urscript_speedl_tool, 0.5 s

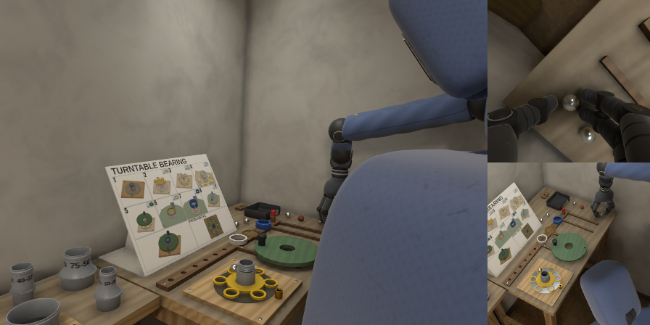R 364 392 1180, 0 100 -1, -98 0 -19, 31, tips 0 -28 177, 15 26 178, -15 26 178. Base. Camera 417, 1 15 99, 100 -4 0

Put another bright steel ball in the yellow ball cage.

speedl(in_tool([0.001, 0.001, 0.002, 0.00, 0.00, 0.00]), a=5)
rq_move(232)
set_thumb([0.000, 0.019, 0.000])
set_index([0.000, -0.018, 0.000])
set_middle([0.000, -0.017, 0.000])
set_base([0.000, 0.000, 0.000])
